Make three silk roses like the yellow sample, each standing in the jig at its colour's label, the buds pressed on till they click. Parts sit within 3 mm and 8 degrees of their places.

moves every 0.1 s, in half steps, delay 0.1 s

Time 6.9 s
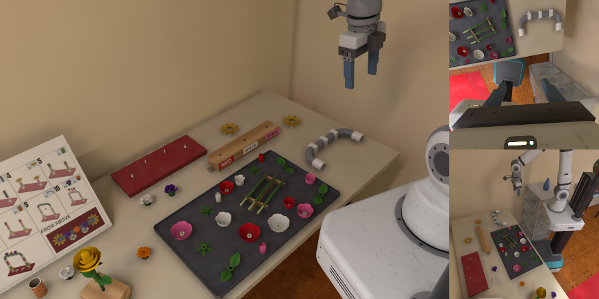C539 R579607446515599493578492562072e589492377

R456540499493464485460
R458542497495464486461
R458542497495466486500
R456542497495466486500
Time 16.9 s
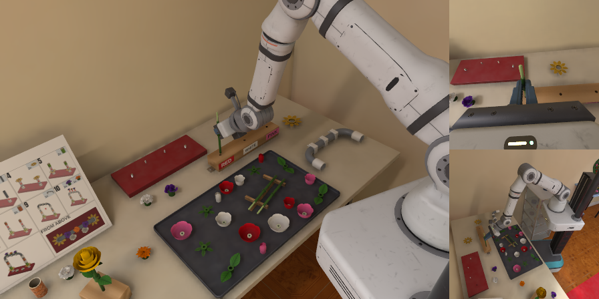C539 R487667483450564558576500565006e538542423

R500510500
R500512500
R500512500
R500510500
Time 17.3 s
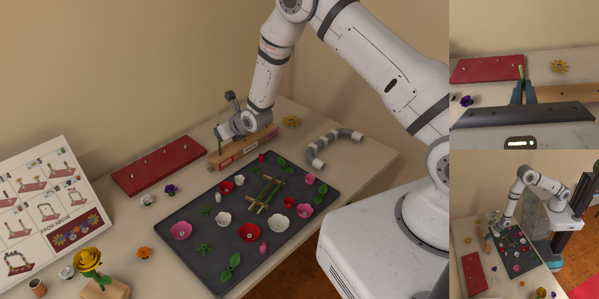C539 R487669483450564558576500565006e538544424

R500510500
R500512500
R500512500
R500512500
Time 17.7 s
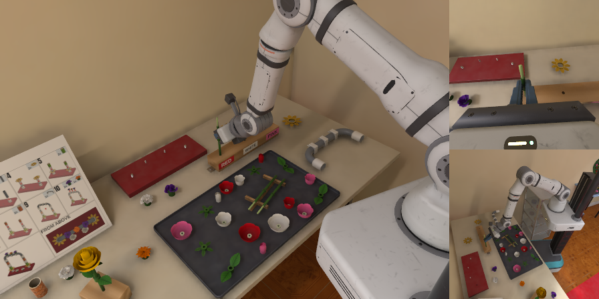C539 R486672484450564558576500565006e537546425

R500512500
R500512498
R500512498
R500512500
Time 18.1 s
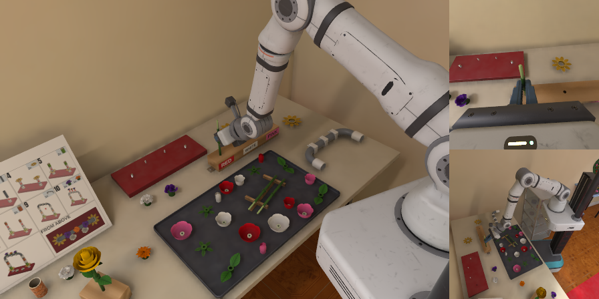C539 R486674483450564558576500565006e536549425

R500512500
R500510500
hold
hold
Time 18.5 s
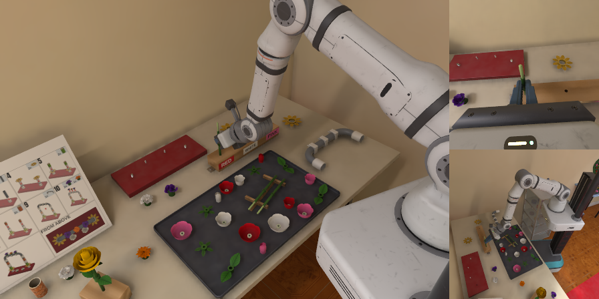C539 R486676483450564558576500565006e536551426

R502502500498500500513
hold
hold
hold
hold
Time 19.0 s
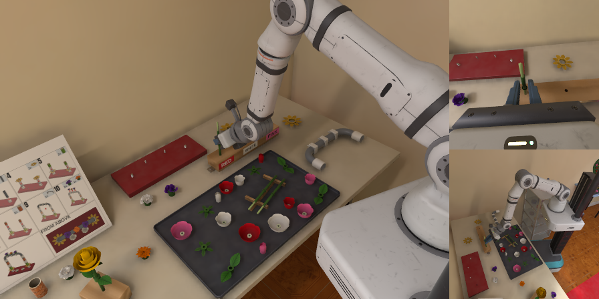C539 R487677483450564558576500565020e536551426

hold
hold
R514482481
R529464466500500498500
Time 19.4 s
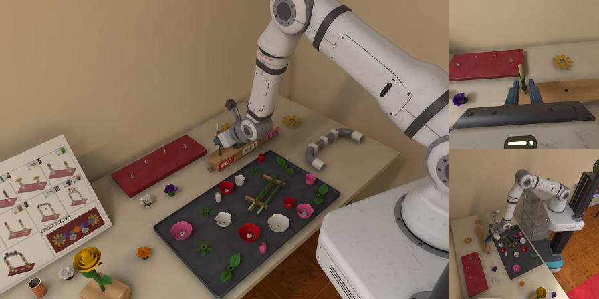C539 R487677483450564558576500565019e536551426

R529450464499490492500
R522454474495480484500
R518460477492474477500
R520468473492474473500
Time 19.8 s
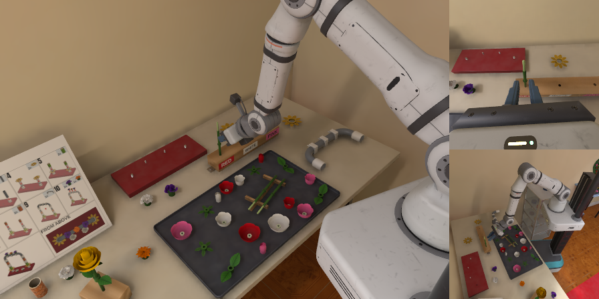C539 R492668477450568554571497570019e540540423

R523480468494472473500
R525492466494472471500
R525502468492474471500
R523508468494474469500
